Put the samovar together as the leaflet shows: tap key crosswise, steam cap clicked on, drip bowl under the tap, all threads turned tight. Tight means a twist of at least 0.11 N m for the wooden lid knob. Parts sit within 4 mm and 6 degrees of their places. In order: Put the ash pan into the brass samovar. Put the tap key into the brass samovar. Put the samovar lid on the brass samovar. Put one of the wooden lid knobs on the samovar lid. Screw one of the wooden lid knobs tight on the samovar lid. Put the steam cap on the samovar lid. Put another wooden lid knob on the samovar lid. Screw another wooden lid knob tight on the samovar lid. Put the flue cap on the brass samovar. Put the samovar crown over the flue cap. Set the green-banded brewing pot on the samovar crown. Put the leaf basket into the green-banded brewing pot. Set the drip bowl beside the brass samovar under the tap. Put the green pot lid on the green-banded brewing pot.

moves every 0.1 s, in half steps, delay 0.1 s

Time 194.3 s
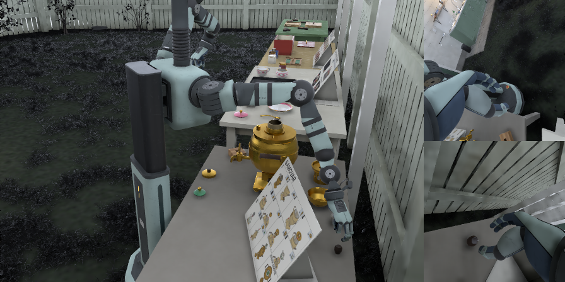C526 R613708503501600500526500403043t513511604i520567605m505568605r492534555e576602552 L484631737512599507583486554035t513485604i520437605m506437606r492467555e476549688

R498544501
R498544501
R498538501499500498500
R498528501
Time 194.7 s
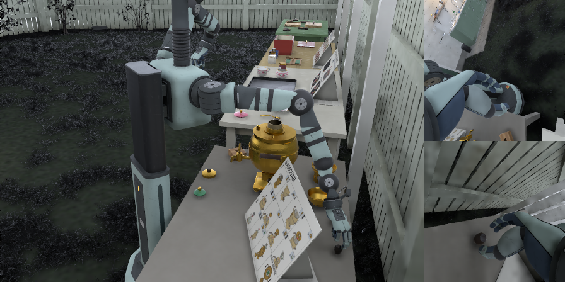C526 R614719504501600500526500403043t513511604i520567605m505568605r492534555e577613552 L484631737512599507583486554035t513485604i520437605m506437606r492467555e476549688

R498520501
R498514501
R498510501
hold
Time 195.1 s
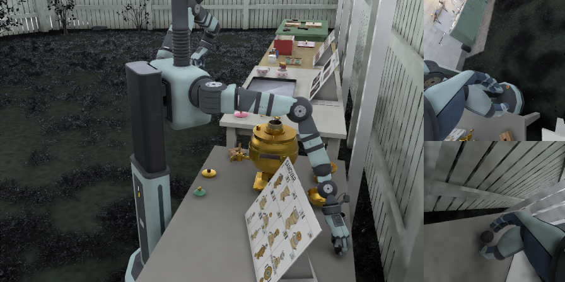C526 R614723504501600500526499403043t513511604i520567605m505568605r492534555e577617553 L484631737512599507583486554035t513485604i520437605m506437606r492467555e476549688

hold
hold
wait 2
R498496501
hold
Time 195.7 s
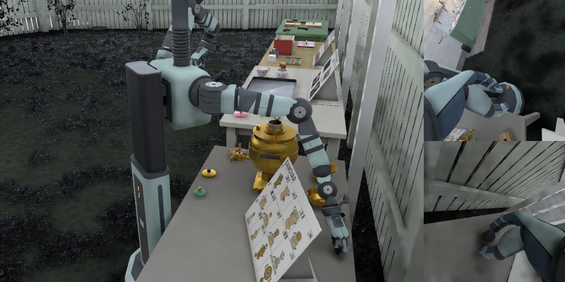C526 R614724504501600500526499403043t513511604i520567605m505568605r492534555e577617553 L484631737512599507583486554035t513485604i520437605m506437606r492467555e476549688

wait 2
Rt500504500i500497500m500497500
Rt500508500i500493500m500493500
Rt500511500i500490500m500490500
Rt500511500i500489500m500489500
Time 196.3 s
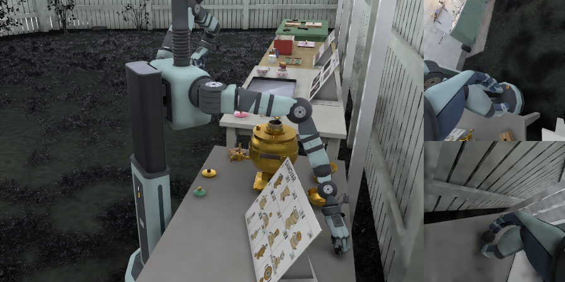C526 R614723504501600500526499403034t513516604i520563605m505563605r492534555e577617553 L484631737512599507583486554035t513485604i520437605m506437606r492467555e476549688

Rt500502500i499499500m500499500
Rt501510498i499495499m500495499r500500499
Rt502520493i498490497m500491496r500500497
Rt502526490i498486496m500487495
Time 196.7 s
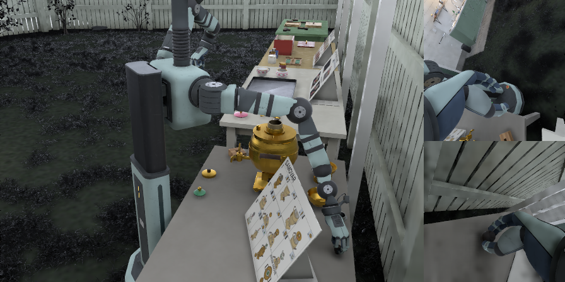C526 R614723504501600500526499403020t513524604i520557605m505557605r492534555e577617553 L484631737512599507583486554035t513485604i520437605m506437606r492467555e476549688

R498494501
R498486501i499485495m500487495r500500498
R498478501r500500498
R498472501r500500498
